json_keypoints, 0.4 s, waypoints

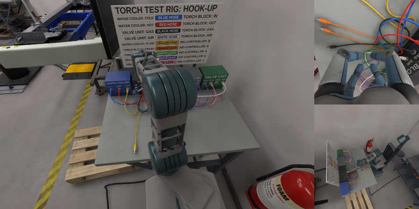R 517 96 156, 10 -19 -98, 90 -41 18, 33, tips 0 -26 157, 26 0 158, 0 26 157, -26 0 157. Base. Head -6 49. Camera 18 156 687, 66 -7 -75, -10 -100 0
{"arm": {"points": [504.4, 119.0, 273.1, 493.1, 107.0, 151.3, 540.8, 85.3, 160.6], "thumb": [0.0, -26.1, 157.1], "index": [26.2, 0.0, 157.9], "middle": [0.0, 26.2, 157.3], "ring": [-26.0, 0.0, 157.3]}, "base": [0.0, 0.0, 0.000], "head": [-0.100, 0.849]}

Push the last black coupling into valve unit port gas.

{"arm": {"points": [474.7, 92.3, 255.9, 435.9, 81.0, 139.8, 465.1, 36.6, 146.8], "index": [26.9, 0.0, 157.9], "middle": [0.0, 26.6, 157.6], "ring": [-25.9, 0.0, 157.5]}, "head": [-0.101, 0.849]}
